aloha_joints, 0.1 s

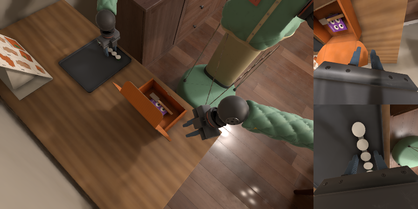R joints 100 71 -123 111 84 -67 -50, 660 -477 18, 0 0 -100, -100 0 0, 46. L joints 85 47 -87 112 77 -67 35, 783 118 185, 30 -29 -91, 53 84 -9, 29. Torso joints 624. Base. Camera 1078 120 866, -38 -21 -90, -67 74 11
[1.480, 0.825, -1.522, 1.952, 1.343, -1.169, 0.612, 0.26, 1.752, 1.236, -2.148, 1.937, 1.468, -1.167, -0.865, 0.42, 0.624, 0.000, 0.000, 0.000]

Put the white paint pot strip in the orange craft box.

[1.481, 0.825, -1.522, 1.953, 1.343, -1.169, 0.612, 0.26, 1.753, 1.236, -2.148, 1.937, 1.468, -1.167, -0.865, 0.18, 0.624, 0.000, 0.000, 0.000]
